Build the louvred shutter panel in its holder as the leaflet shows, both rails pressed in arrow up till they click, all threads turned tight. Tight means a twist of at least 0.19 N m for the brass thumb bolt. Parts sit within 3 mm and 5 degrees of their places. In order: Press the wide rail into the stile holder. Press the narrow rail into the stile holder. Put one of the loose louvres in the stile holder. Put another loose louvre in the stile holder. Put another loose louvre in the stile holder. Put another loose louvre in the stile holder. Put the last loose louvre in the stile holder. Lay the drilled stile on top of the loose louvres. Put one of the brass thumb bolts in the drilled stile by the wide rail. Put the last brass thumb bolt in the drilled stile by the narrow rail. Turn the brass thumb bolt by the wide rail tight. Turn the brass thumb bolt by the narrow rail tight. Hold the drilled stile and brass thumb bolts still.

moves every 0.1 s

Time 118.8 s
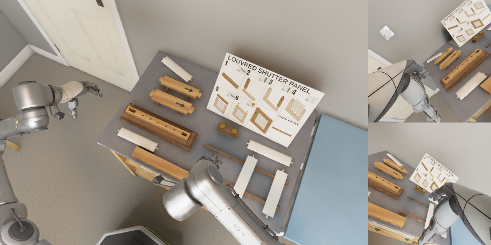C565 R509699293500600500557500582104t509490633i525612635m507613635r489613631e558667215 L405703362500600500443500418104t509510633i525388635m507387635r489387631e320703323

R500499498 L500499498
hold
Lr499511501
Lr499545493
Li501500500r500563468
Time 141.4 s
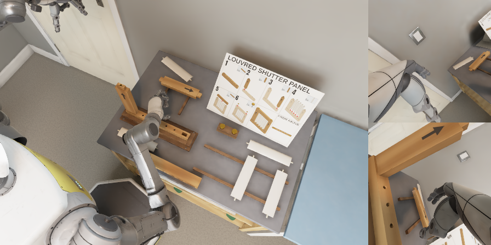C565 R476745384541584536485467593076t511505634i526597636m507597636r489544571e478750267 L390670436500600500438500422104t509510633i526388635m507387635r489457572e302670403

R531509545490518518500e530467556
R530509547491519518500e523465556
R527510548492518518500e518462554
R522511545492517518500e517459551
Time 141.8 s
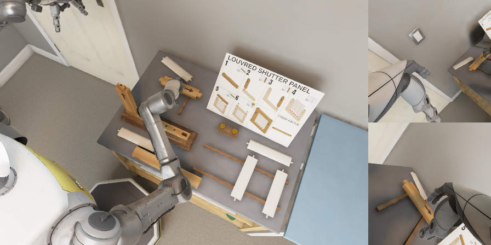C565 R489751404522597514519482597076t511505634i526597636m507597636r489544571e488735290 L390670436500600500438500422104t509510633i526388635m507387635r489457572e302670403

R519512541493517516500e513458547
R516512534495515513500e501467540
R511511526496512511500
R505509516498508507500
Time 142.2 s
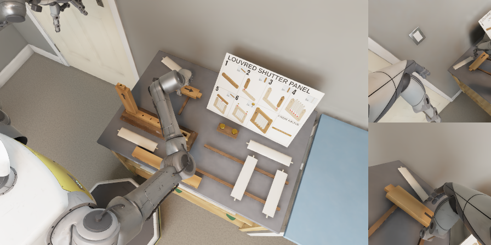C565 R495758418502600500542499591076t511505634i526597636m507597636r489544571e489721307 L390670436500600500438500422104t509510633i526388635m507387635r489457572e302670403

R502504507
R501501501501501500500
hold
hold
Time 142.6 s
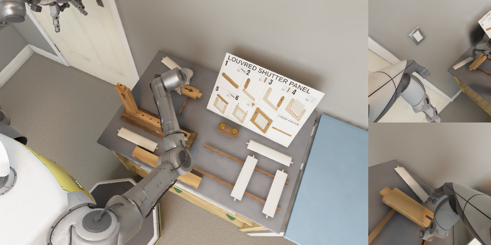C565 R495760420500600500545500589076t511505634i526597636m507597636r489544571e488720309 L390670436500600500438500422104t509510633i526388635m507387635r489457572e302670403

hold
R499506500t500502500m500498500
R499513499t501505500i500497500m500495500
R500514498t501505500
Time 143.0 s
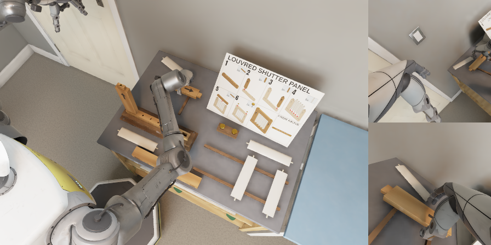C565 R495764420500600500545500589071t512508634i526596636m507594636r489544571e487721309 L390670436500600500438500422104t509510633i526388635m507387635r489457572e302670403

R500511499t501505500i500496500m500495500
R500507499t501505500i500496500m500495500
R500505499i500496500m500495500
Rt501504501i500496500m500495500
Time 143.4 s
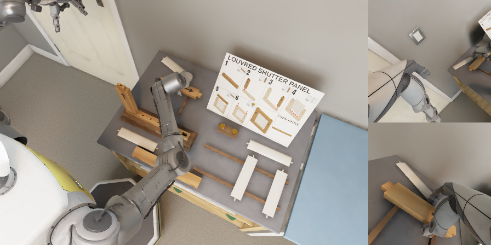C565 R495767421500600500545500589060t513513634i526591636m507588636r489544571e486722309 L390670436500600500438500422104t509510633i526388635m507387635r489457572e302670403

R500500498t501504501i500496500m500495500
R500500498t501504500i500496500m500494500
Rt501504500i500495500m500494500
Rt501504500i500495500m500494500
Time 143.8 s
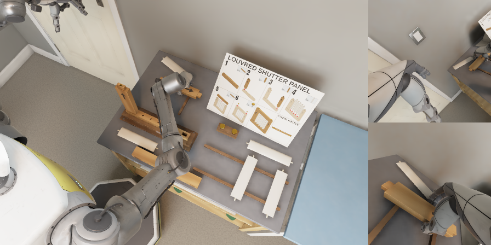C565 R495767421500600500545500589049t513518634i526585636m507581636r489544571e486723309 L390670436500600500438500422104t509510633i526388635m507387635r489457572e302670403

Rt501504500i500495500m500494500
Rt501504500i500494500m500500499
Rt500499500i500494500
Ri500494500
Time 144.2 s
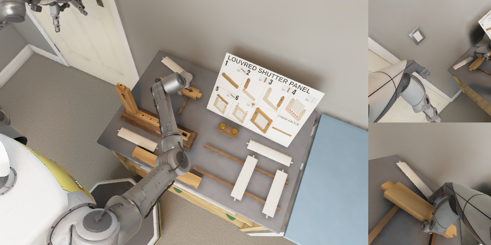C565 R495767421500600500545500589044t513520634i526580636m507580635r489544571e486723309 L390670436500600500438500422104t509510633i526388635m507387635r489457572e302670403

Rt501507499i500496499m500496499
Rt502523495i499491498m499490498r500500498 L501500498t501496501i500502501m500502500
R500496498t504536490i498485496m499484496r500500497 L507504499t501493501i500506501m500505500
R501493498t504538487i498482495m499483494r500500497 L514511500t501491500i500509500m500508500
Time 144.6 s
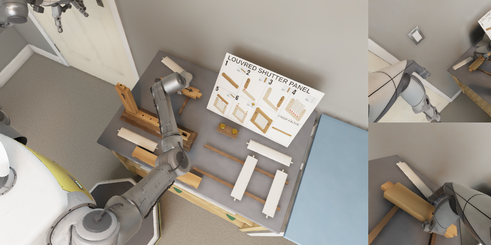C565 R495767420500600500545500589041t514522634i526578636m507578635r489544569e486723309 L391671436500600500438500422100t509506634i526391636m506390635r489457572e303671403

R501489493502499498500t504538488i498481495m500482494r500500497 L522520502t502490500i500508499m500510500
R501486486504498494500t504537488r500500497 L528528503t502490500i500505498m500511500
R500482479508495489500t504537488i498480495m499481494r500500497 L536535504501500501500t502490500i500505499m500511500
R499477474511493483500t504537488r500501497 L542541505t502490500i500507500m500511500
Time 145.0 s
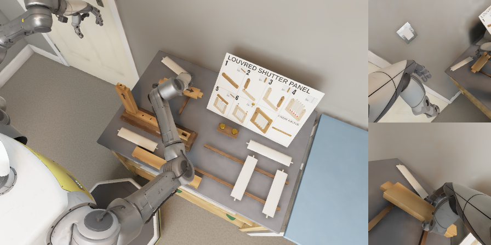C565 R495760414513599510539486591040t514522634i526578636m507578635r489544565e489727301 L405686439499600499438499422073t512492634i526402635m506405635r489457572e312678407

R498475470513492479500t504537488r500501497e517516461 L546542506t502489500i500510500m500511500
R497473468514490477500t504538488i497481495r500501497 L546541507501501500500t502490500i500511500m500511500
R497473466514490476500t504538488 L546540507502502500500t501491500i500511500m500510500
R497473465513490475500t504538488r500501498 L547540507t500498500i500506500m500505500
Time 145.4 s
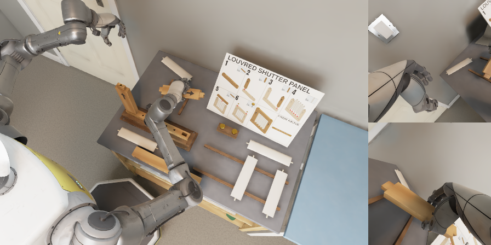C565 R496749403540587530520460589040t514522634i525578636m506578635r489545562e497734283 L423702442498600500437498423050t513481634i526414635m506417635r489457572e328689410

R498474465512489474500t504538488 L548539508502501499500t500498500i500505500m500503500
R499474465511488474500t504538487r500502499e522499459 L549539508502502498500t500501500i500501500
R499475465509488474500t503538487e524493460 L549538508502502498500t500492499i500504500m500505499r500500498
R499477464508488474500t503538487e524489459 L548539508502502498500t500500501i500501500m500501500r500500499
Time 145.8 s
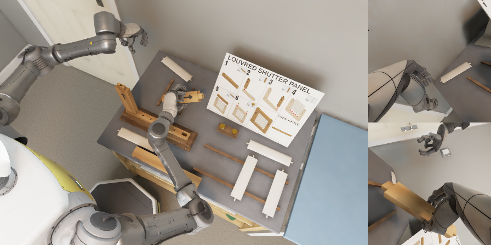C565 R496735387563556553481444581040t514522634i525578636m506578635r489547560e505734264 L447721447499600501434500425041t514477634i526419635m506422635r489457571e346699410

R500478463507487474500t503538487 L547539508502502498500t500497500i500502500m500502500
R500479463505485473500t503538488 L547539508502502498500t500502500m500498500r500500501
R501479463503485473500t503538488 L547539509502502498500
R502481464501485473500t503538487 L545541509502502497500t500501500
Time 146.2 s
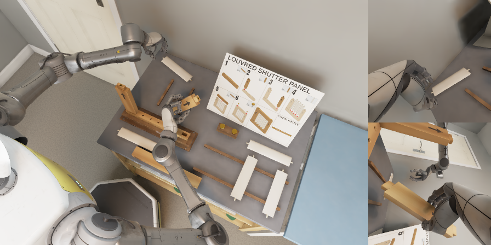C565 R496725372566525570444454569040t514522634i525578636m506578635r489547560e516725245 L468739451500600502432501427042t514478634i526420635m506420635r489457571e364705406

R502484464499484473500t503538487e528460459 L543543509502502497500
R502487465498484473500t503538487e526455461 L539544509502502497500
R501492467497484475500t503538487m500482493e521455465 L531539508
R501498472496485478500t503538487 L520532507
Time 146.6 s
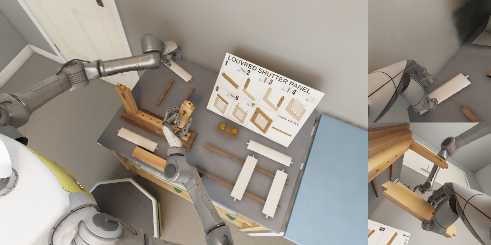C565 R496720358554504584417483554040t514522634i525578636m507578635r489547560e526708227 L484757455502600502430503429042t514478634i526420635m506420635r489457571e382708400

R499504480496488482500t503537487 L511523505
R499507487496492486500t503537487 L505515503
R499506494498495492500t503537487 L501507502
R499503498t502537488
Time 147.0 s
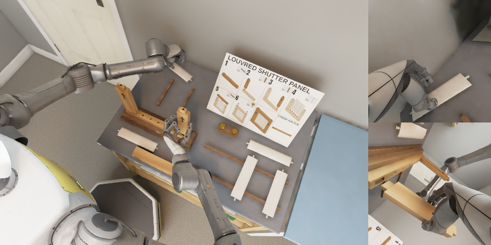C565 R495723353545499589411500545040t514522634i526578636m507578635r489547560e530697222 L487763456503600503430504428042t514478634i526420635m506420635r489457571e388709396

Rt502537488
R499499500499500500500t502537488
Rt502537488 L498499500
Rt502537488
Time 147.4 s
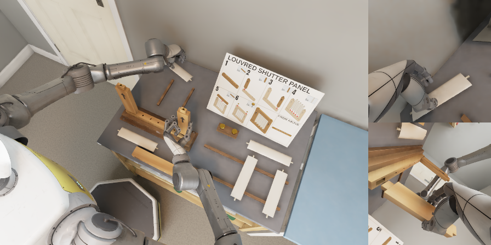C565 R495723353545500589411500545040t514522634i525578636m507578635r489547560e530697222 L487763456503600503430504428042t514478634i526420635m506420635r489457571e388709396

Rt502537488 L498499500500501500500
Rt502537488
Rt502537488
Rt502537488
Rt502537488
R497499500t502537488 L498499499
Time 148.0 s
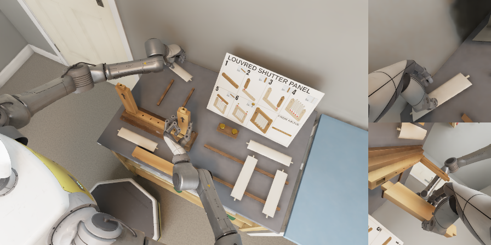C565 R495723353545500589411500545040t514522634i525578636m507578635r489547560e530697222 L487763456503600503430504429042t514478634i526420635m506420635r489457571e388709396

Rt502537488 L498498499
R497499501t502537488 L498498499
Rt502537488
Rt502537488
Rt502537488
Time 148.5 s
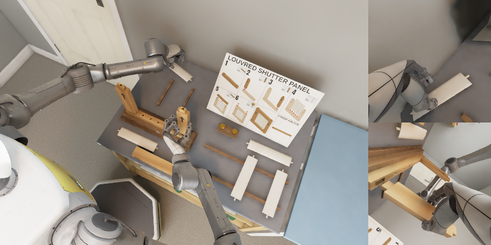C565 R495723353545500589411500545040t514522634i525578636m507578635r489547560e530697222 L486763456503600503430504429042t514478634i526420635m506420635r489457571e387709397

R499501499t502537488
R499505500500499500500t502537488
R499506500t502537488
R499503500t502537488m499481493
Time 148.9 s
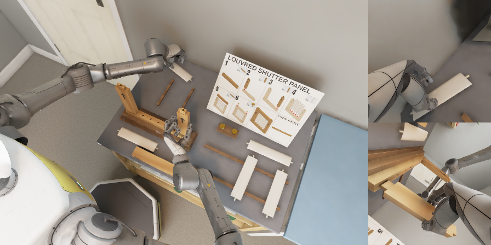C565 R495725353544500590410500544040t514522634i526578636m507578635r489547560e530697223 L486763456503600503430504429042t514478634i526420635m506420635r489457571e387709396

R498502500t502537488
R498502500t502537488
R498503500t502537488
R499505500t502537488
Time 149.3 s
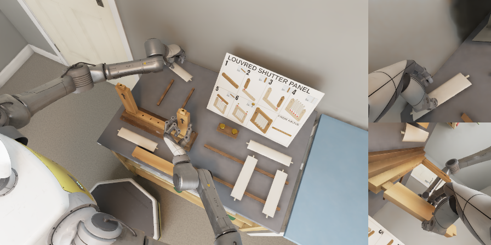C565 R495726353544500590410500544040t514522634i525578636m507578635r489547560e530697223 L486763456503600503430504429042t514478634i526420635m506420635r489457571e387709397

R499507499t502537488i498482495
R498507500t502537488
R498506500t502537488
R499506500t502537488
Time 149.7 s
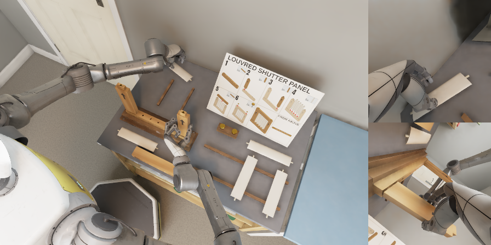C565 R495730353544500590410500544040t514522634i526578635m507578635r489547560e530699224 L486763456503600503430504429042t514478634i526420635m506420635r489457571e387709397

R499506499t502537488
R498508499t502537488
R499510500t502537488
R499511500t504538487i498481495m499482494
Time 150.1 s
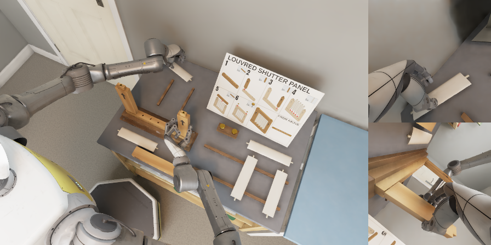C565 R495731353544498590410500544040t514521634i525577635m507577635r489547560e530699225 L486762456503600503430505429042t514478634i526420635m506420635r489457571e387709396

R499510499t504538487
R499510499t504538487
Rt504538487m500483494
Rt504539487
Rt504539487
R499506499t504539487
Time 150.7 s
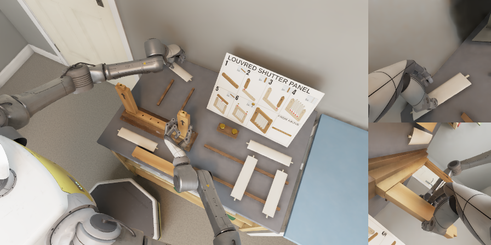C565 R495731353544498590410500544040t514521634i524577635m506577635r489547560e530699225 L486763456503600503430504429042t514478634i526420635m506420635r489457571e388709396

R499502499t504539487
R499499499t504539487
R499497499t504538487
R499495499t504538487
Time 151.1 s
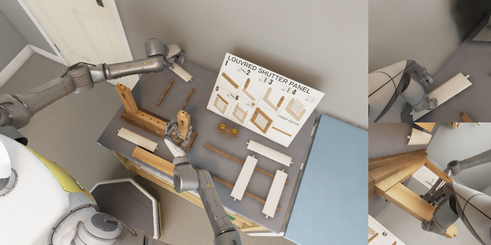C565 R495731353544500590410500544040t514521634i525577635m506577635r489547560e530699224 L486763456503600503430504429042t514478634i526420635m506420635r489457571e387709396

Rt504538488
Rt504538488
Rt504538488
Rt504537488
R499497500t504537488
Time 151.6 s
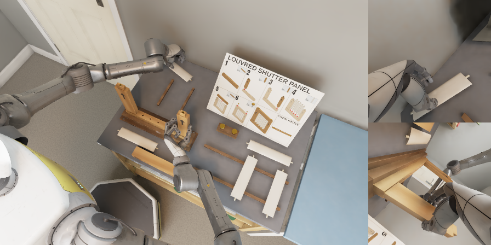C565 R495730353544500590410500544040t514522634i525578635m506578635r489547560e530698224 L486763456503600503430504429042t514478634i526420635m506420635r489457571e387709397

Rt504537488
R499498499t504537488
R499499499t503525494i499487497m500488496 L499501500
R499500499t500506499i500497499m500497499 L499507501
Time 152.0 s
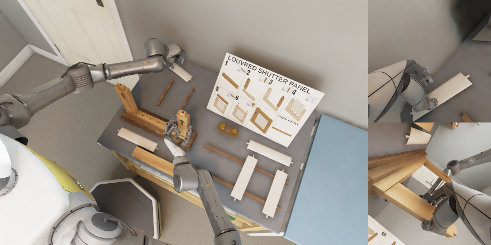C565 R495730353544500590410500544040t514522634i525578636m507578635r489547560e530699224 L486763456503600503430504429042t514478634i526420635m506420635r489457571e387709396

Rt500499500i500501500m500501500 L500511502
L500512501
R499500500 L499509500500499499500
Rt500500499i500501500m500501500 L498507499
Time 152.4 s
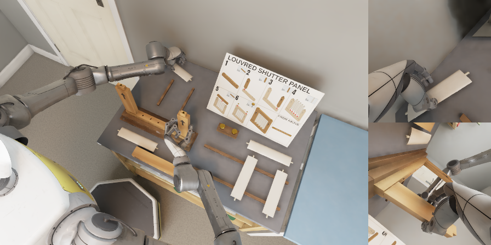C565 R495731353544500590410500544044t513519634i525579636m507580635r489547560e530699224 L487768457503600503430504429042t514478634i526420635m506420635r489457571e389711395

Rt500497500i500504500m500503500 L497505499
Rt499494500i500508500m500508500r500498504 L497504498
R498499499t499492500i500509500m500510500r500497507 L497503498
R497499496i500508500m500509500r500497507
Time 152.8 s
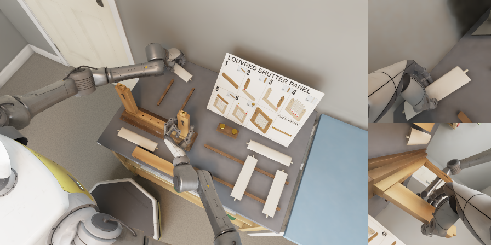C565 R495731353544500590410500544057t513514634i525587636m507587635r489545564e530699224 L486770456503600503430505428042t514478634i526420635m506420635r489457571e389712394

R496499494i500504500m500504500r500499506
R494499491t500499500r500500504
R493499488r500500503
R491499485
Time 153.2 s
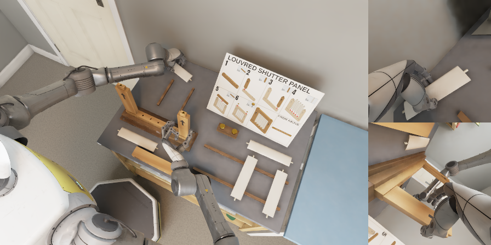C565 R493731348544500590410500544064t512511634i525591636m507591635r489544571e529698221 L486770456503600503430505428042t514478634i526420635m506420635r489457571e389712394

R491500485
R494499491
hold
L499501500
hold
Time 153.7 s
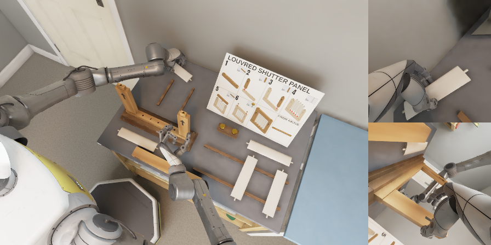C565 R491731345544500590410500544064t512511634i525591636m507591635r489544571e528698217 L486770456503600503430505428042t514478634i526420635m506420635r489457571e389712394

Li500508501m500508501
Li501510500m500511499
Li500514497m500513496
Li499515496m500514494
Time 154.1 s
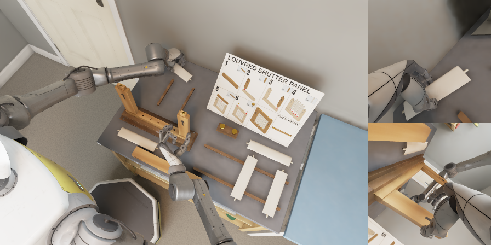C565 R491731345544500590410500544064t512511634i525591636m507591635r489544571e528698217 L486770456503600503430504428034t514479634i526428636m506428635r489457571e389712394

Li498514495m500514493
Li498513495m499513493
Li498511495m499512493
Li498509497m499507496
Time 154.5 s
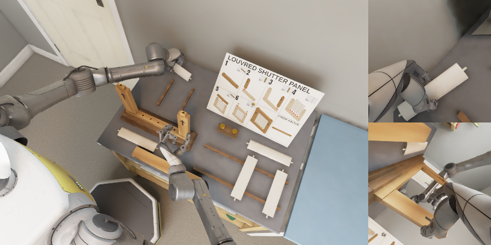C565 R491731345544500590410500544064t512511634i525591636m507591635r489544571e528698217 L486770456503600503430504428018t513480634i524447629m506446625r489457571e389712394

Li499507498m500505498
Li499503499m500502499
hold
hold
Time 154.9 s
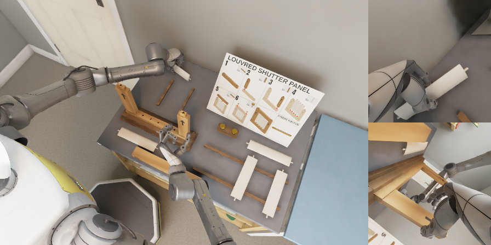C565 R491731345544500590410500544064t512511634i525591636m507591635r489544571e528698217 L486770456503600503430504428012t514480634i522453627m506451623r489457571e389712394

L497494499
L496487498
L496483498
L497484497
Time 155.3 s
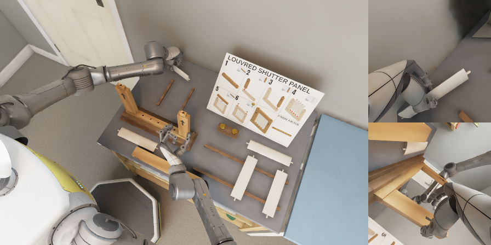C565 R491731345544500590410500544064t512511634i525591636m507591635r489544571e528698217 L486766456503600503430505428010t514479634i522453627m505451623r489457571e387711395

L498490498
R499500500
hold
hold
